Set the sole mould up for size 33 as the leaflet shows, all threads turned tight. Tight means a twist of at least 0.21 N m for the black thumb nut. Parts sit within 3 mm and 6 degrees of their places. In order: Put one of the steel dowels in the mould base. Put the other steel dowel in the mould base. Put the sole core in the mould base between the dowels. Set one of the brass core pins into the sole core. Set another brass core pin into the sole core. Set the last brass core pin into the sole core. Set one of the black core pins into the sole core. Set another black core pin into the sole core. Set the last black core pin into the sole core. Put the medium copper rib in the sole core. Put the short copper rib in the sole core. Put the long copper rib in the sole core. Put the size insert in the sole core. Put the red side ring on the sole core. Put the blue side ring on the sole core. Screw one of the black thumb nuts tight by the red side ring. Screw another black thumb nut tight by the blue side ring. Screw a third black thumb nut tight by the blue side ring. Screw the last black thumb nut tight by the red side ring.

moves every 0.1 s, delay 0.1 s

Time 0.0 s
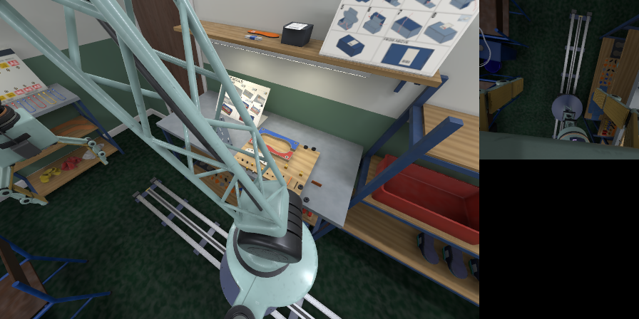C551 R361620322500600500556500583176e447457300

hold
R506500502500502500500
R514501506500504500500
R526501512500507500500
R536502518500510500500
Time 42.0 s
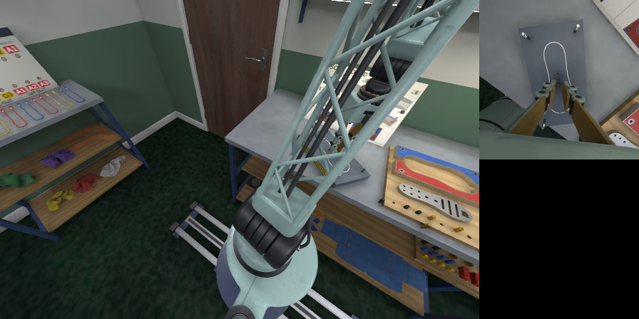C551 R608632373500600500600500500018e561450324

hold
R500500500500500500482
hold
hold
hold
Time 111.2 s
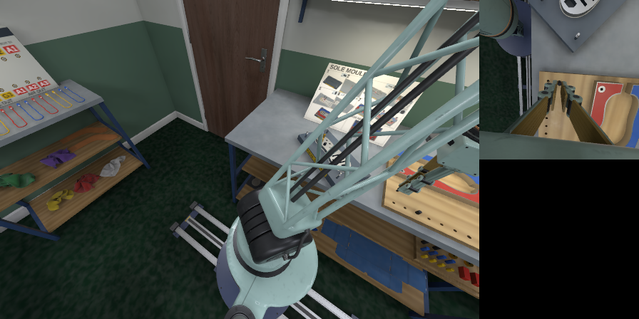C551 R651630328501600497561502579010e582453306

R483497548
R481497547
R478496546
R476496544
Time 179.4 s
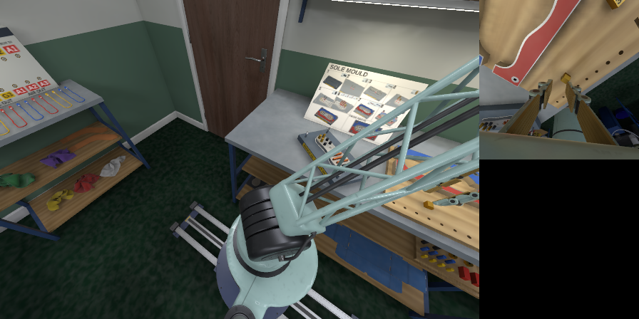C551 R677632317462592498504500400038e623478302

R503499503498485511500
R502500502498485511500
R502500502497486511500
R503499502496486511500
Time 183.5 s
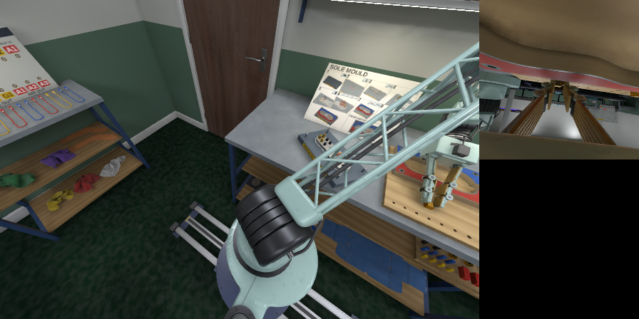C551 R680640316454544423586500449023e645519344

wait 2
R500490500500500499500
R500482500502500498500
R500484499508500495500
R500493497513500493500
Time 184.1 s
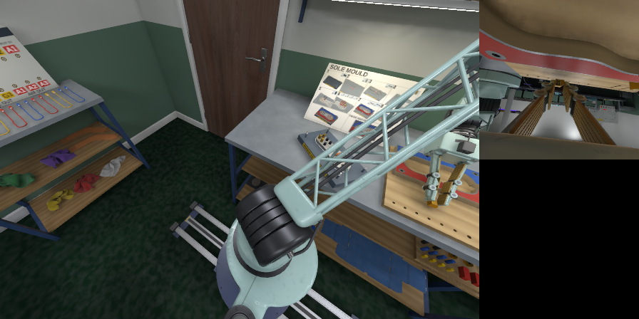C551 R680635316456549425586500450023e641512342

R499497496516501491500
R499498497517501490500
R499498498517500490500
R500498497517500490500
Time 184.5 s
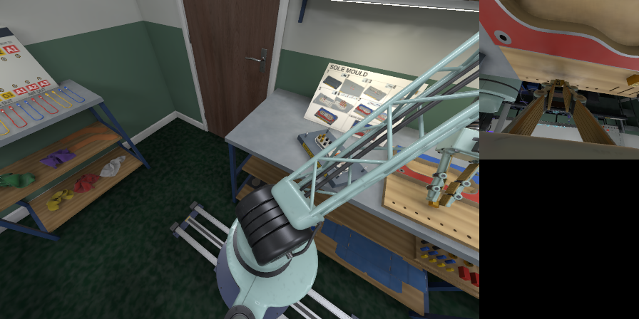C551 R679635315464570439586500449023e631494331

R500497497517500490500
R500497497518500490500
R500497497518500490500
R499497497517500490500
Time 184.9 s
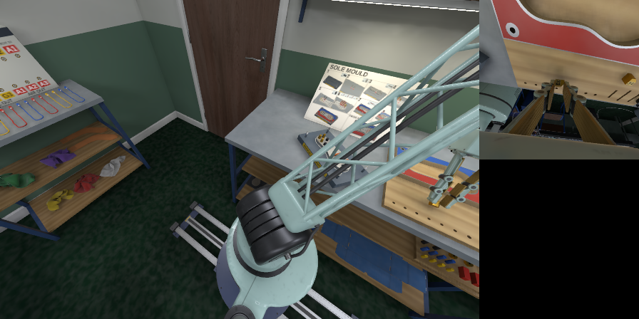C551 R679634313476588458587500450023e620479319

R499497497517501490500
R500497497517500490500
R500497497517500491500
R499498497517500491500
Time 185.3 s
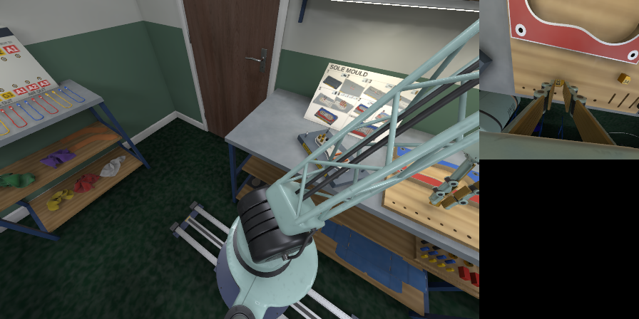C551 R679633312489598482586500450023e608467306

R499498496517500491500
R499497497517500490500
R499497497516500491500
R499498497516500491500
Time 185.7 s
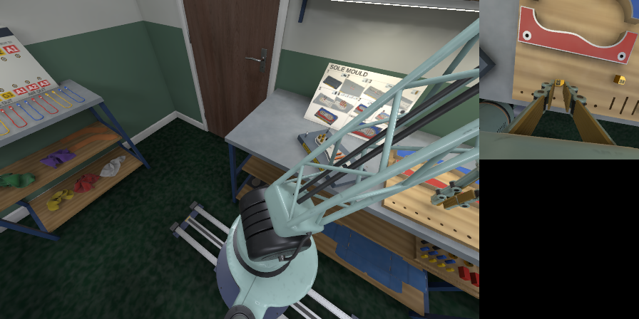C551 R679632311504600506586500450023e599460294

R500498498515500492500
R500498498513500493500
R499499498512500494500
R499501498511500494500
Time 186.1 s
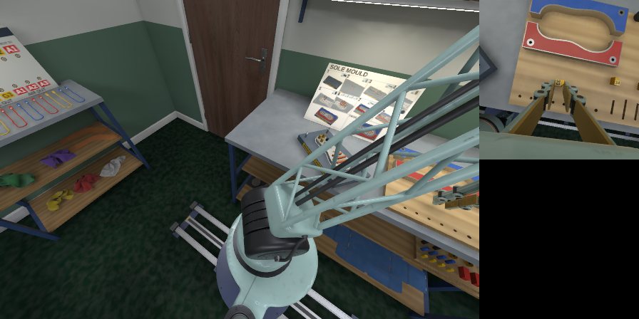C551 R679632310515596525586500450023e594457285

R499502498511500494500
R500507499509500495500
R501514499506499497500
R501517500503499499500
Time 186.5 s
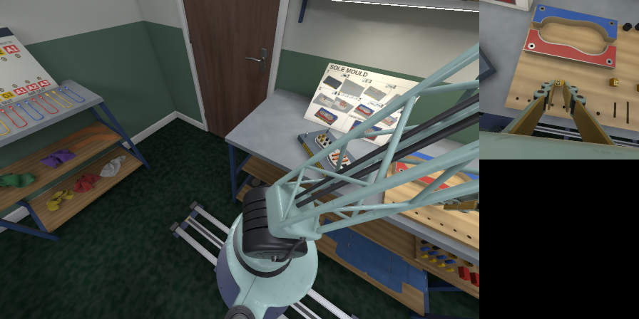C551 R679635309522590537586500450023e598459279

R500510500
hold
hold
hold
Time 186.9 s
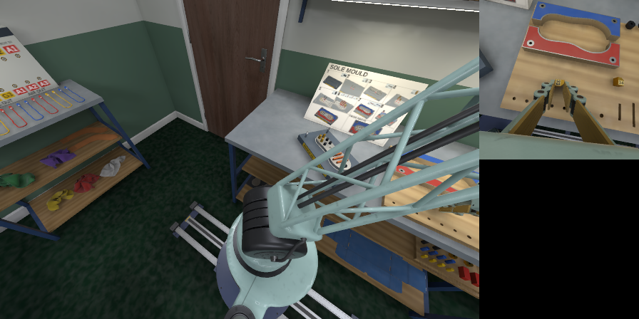C551 R678638309522590538587500450023e600460279

R500500500
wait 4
R500501500
R500503500
R500504500
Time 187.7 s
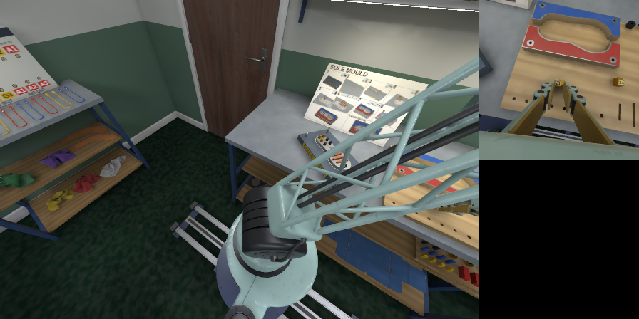C551 R679638309522590538587500450023e601460279

R500504500
R500504500
hold
R500500500
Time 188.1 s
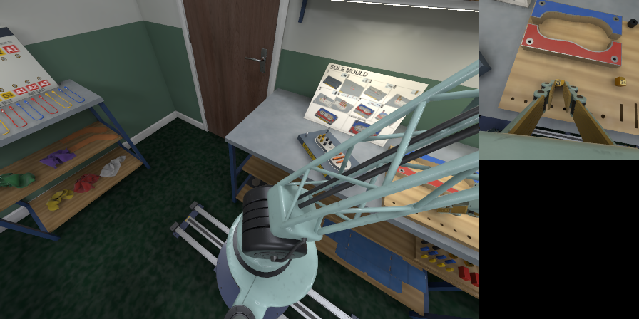C551 R679639309522590538587500450023e602461278

hold
hold
hold
hold
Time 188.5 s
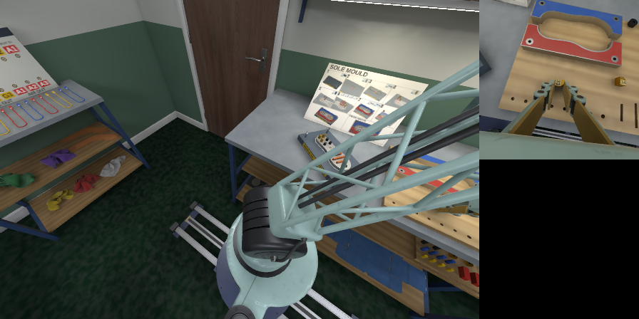C551 R679639309522590538587500450023e602461279

hold
R500500500500500500510
R500500500500500500509
hold
hold
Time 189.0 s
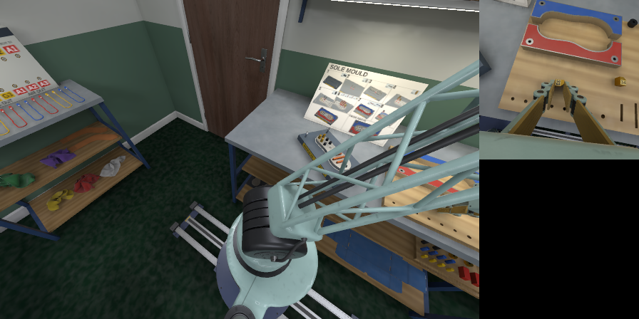C551 R679639309522590538587500450033e602461279

hold
hold
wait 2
R500500501498500501500
R500499502496500502500
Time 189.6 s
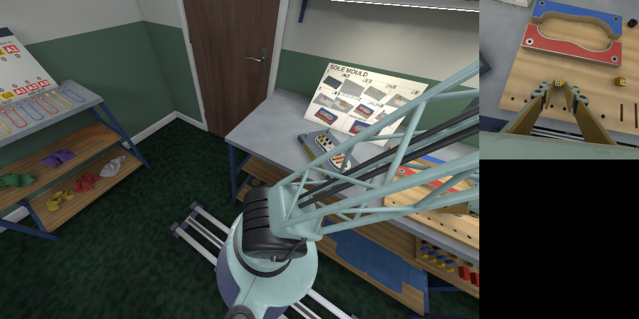C551 R679639309521590537587500450032e601461279

R501499503495500503500
R501499501494500503500
R501500501494500503500
R501499502495499503500
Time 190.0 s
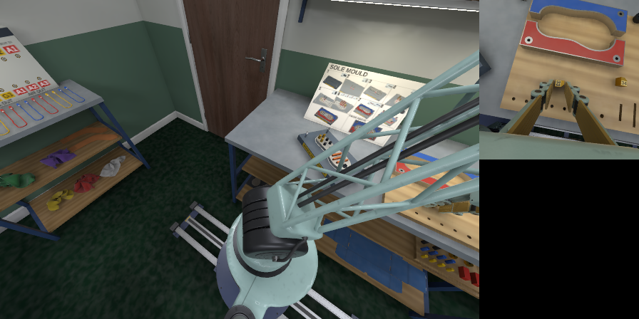C551 R679639310517594530587500450032e601460283

R501499502495499503500
R501499501494500503500
R501499502494500503500
R501499501495500503500
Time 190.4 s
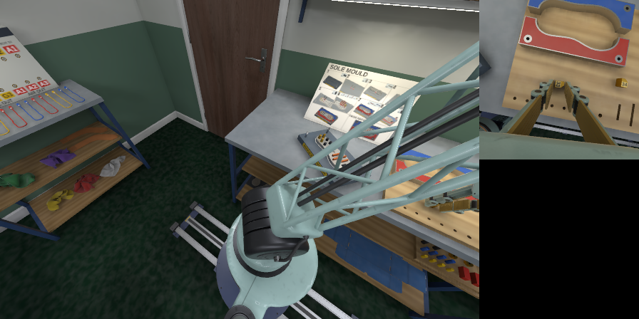C551 R679638310513597522587500451032e601460287

R500499502495500503500
R501499502494499503500
R501500502494499503500
R501500501495500503500
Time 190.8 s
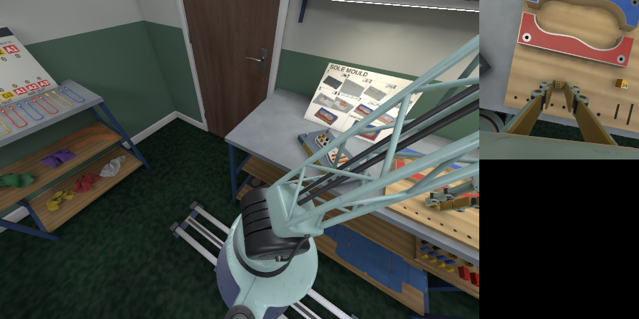C551 R680638311508599515587500451032e601461291

R501499501495500503500
R501499502494499503500
R501499502494499503500
R501499501494500503500
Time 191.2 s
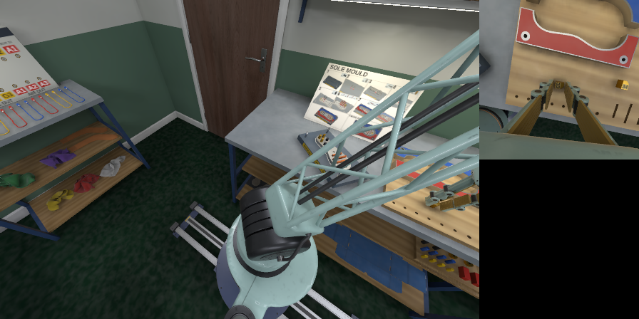C551 R680638312503600506588500452032e603462294

R501499501495500502500
R501499502496500502500
R500500500497500502500
hold
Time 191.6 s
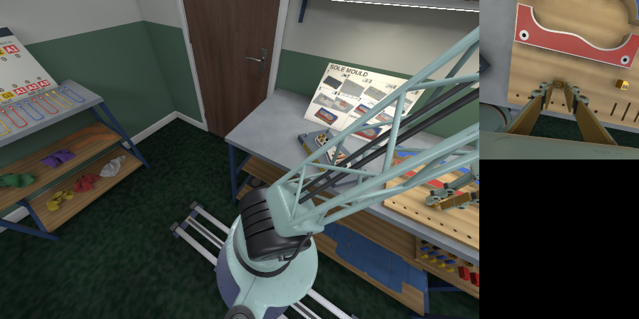C551 R680637312500600500588500452032e604464297

hold
hold
R500500501500500500468
hold
hold
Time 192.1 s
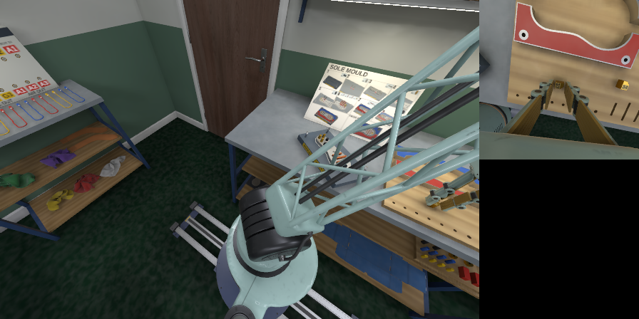C551 R680637312500600500588500452031e605464298

hold
hold
hold
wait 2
R499490501500499500500
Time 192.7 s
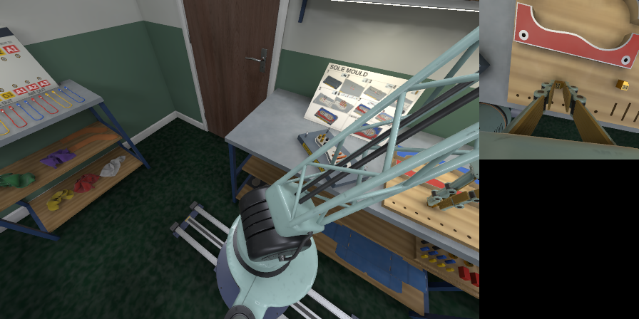C551 R680637312500600500588500452023e605464298

R494481503500498500500
R479480512500494500500
R465486522500489500500
R457489526500486500500
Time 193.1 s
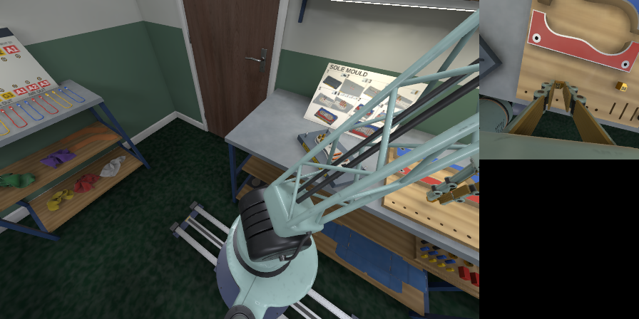C551 R672630317501600500592499461023e594458299

R455490527500485501500
R455491527501485502500
R455492528501485502500
R454491528501485502500
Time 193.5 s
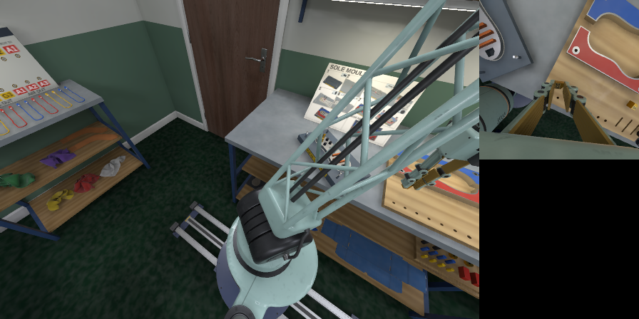C551 R652626329502600499598498482023e579452303

R454491528501486503500
R454491527501486503500
R455491528501485503500
R454491528501485502500
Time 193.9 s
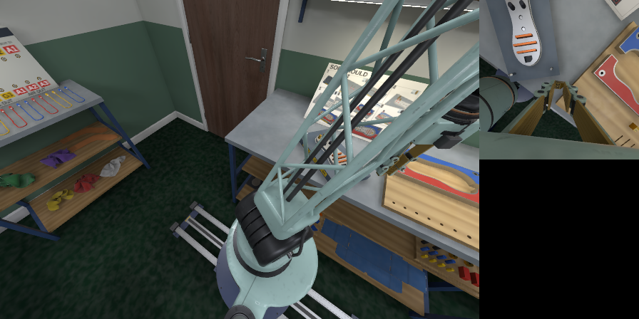C551 R632622341502600499600498505023e564447306

R455493527502486502500
R459501524502487503500
R466510520502488503500
R480518513501493503500
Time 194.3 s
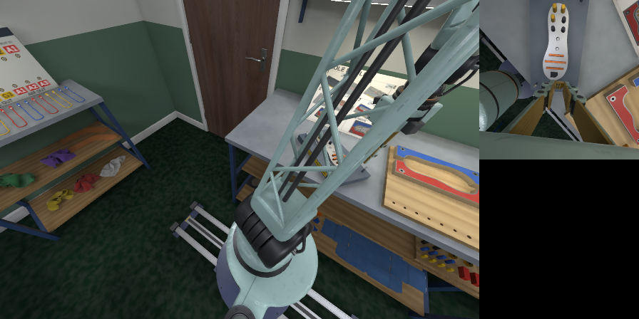C551 R615622352502600499597498524023e555445308

R492519504
R500513501
hold
hold
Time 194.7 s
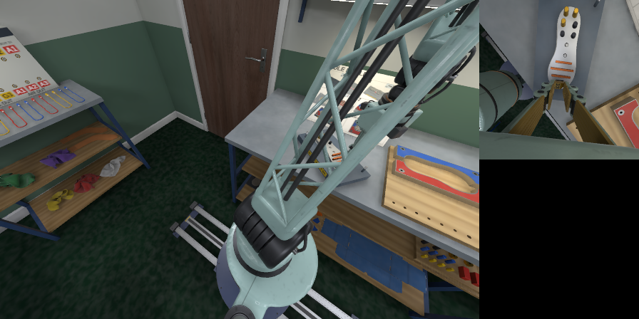C551 R613628353500600500597500526023e559447312

hold
hold
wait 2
R500501500
R500504500
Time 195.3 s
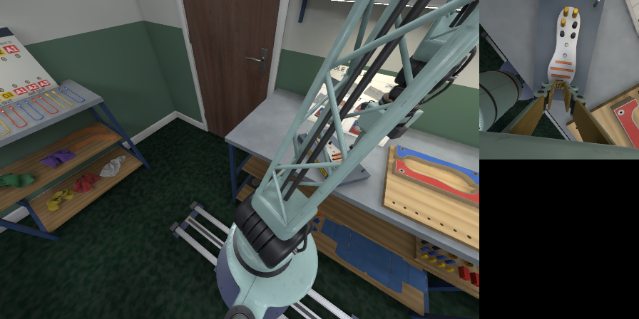C551 R613628353500600500597500526023e559447312

R500505501
R500505501
R500504500
R500505499
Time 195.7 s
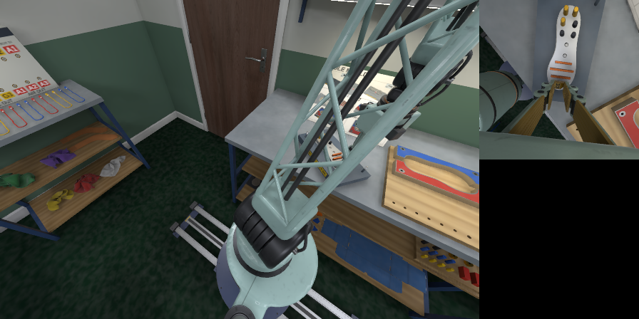C551 R613630353500600500597500526023e561447313

R500505500
R500505500
R500505500
R500505500
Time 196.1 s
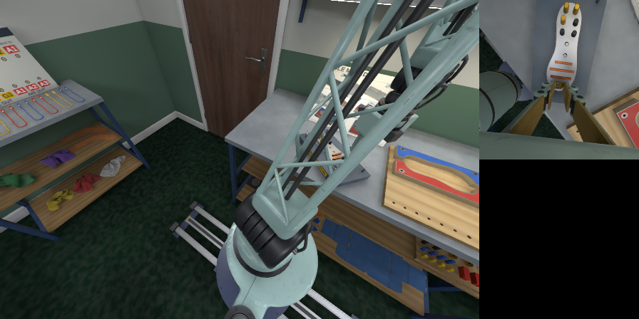C551 R613632353500600500597500526023e563448315

R500503500
hold
hold
R500500500
hold
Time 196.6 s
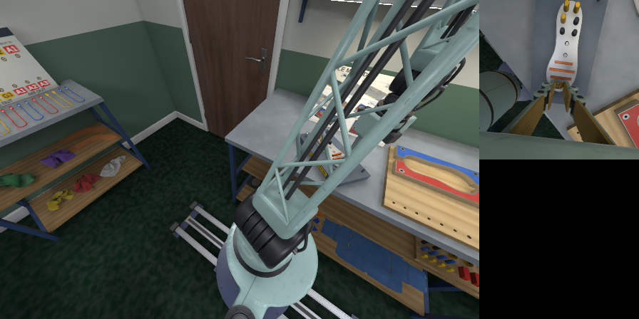C551 R613633353500600500597500526023e563448315

hold
hold
R500500500500500500510
R500500500500500500505
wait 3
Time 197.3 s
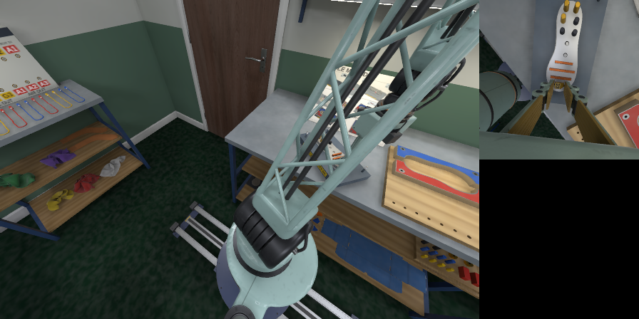C551 R613633353500600500597500526028e563448315

hold
R500491500
R503481499500499500500
R516477495500497500500
R532482492500494500500
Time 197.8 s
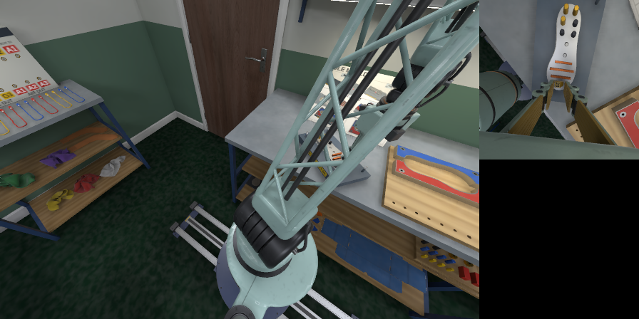C551 R614628353500600500596500527028e560446311

R544490489500492500500
R549498487500491500500
R552503487499491500500
R552503486499491499500
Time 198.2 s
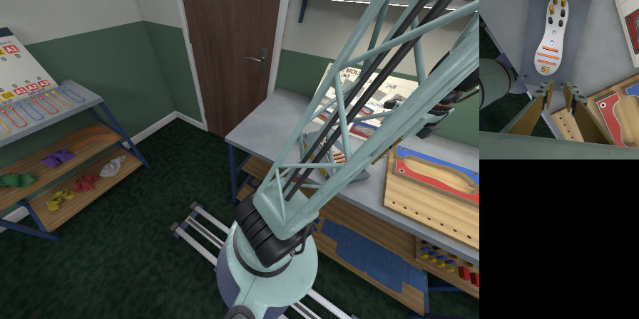C551 R633624348499600501592501539028e570449309

R553503487499490498500
R552503486499490498500
R552504486499491498500
R552503486499491497500
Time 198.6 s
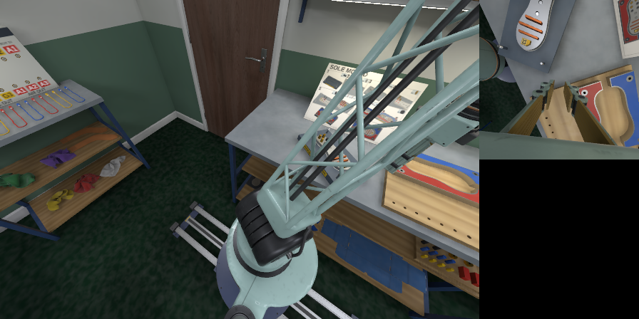C551 R655625342498600501586502552028e585455309

R552503486499490497500
R552503486500490498500
R553503486500491498500
R553503486499491498500
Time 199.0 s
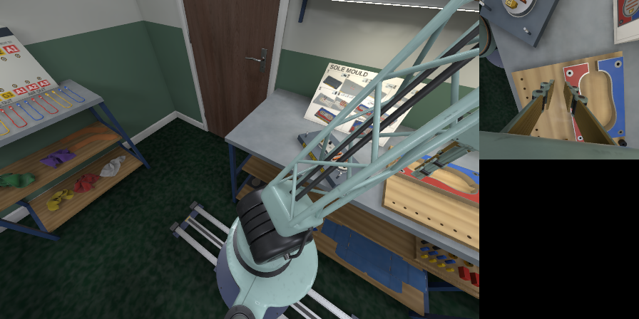C551 R678626337498600501577501564028e599462308

R550503487499491497500
R546504488500491497500
R534506491500494498500
R521509494499496498500
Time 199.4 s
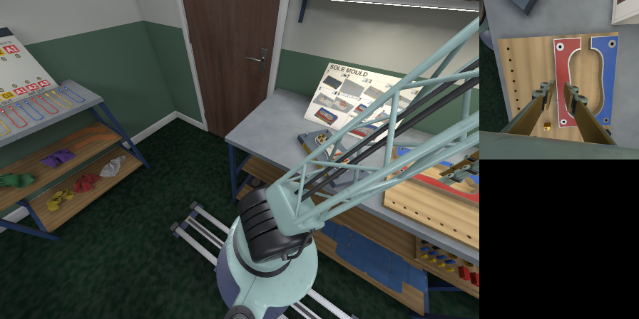C551 R698627331498600501568501573028e612470306

R510507497
hold
hold
hold
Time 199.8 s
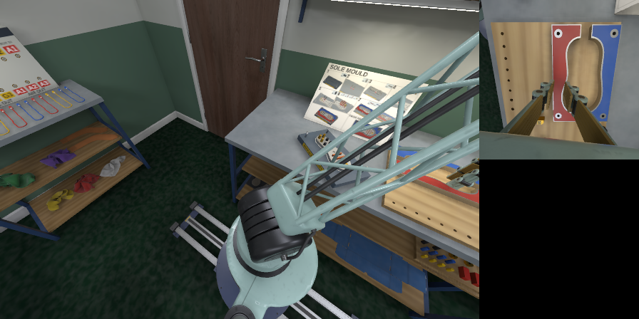C551 R702629330499600500566501575028e613471306

R499500500500500499538
R500500500
hold
hold
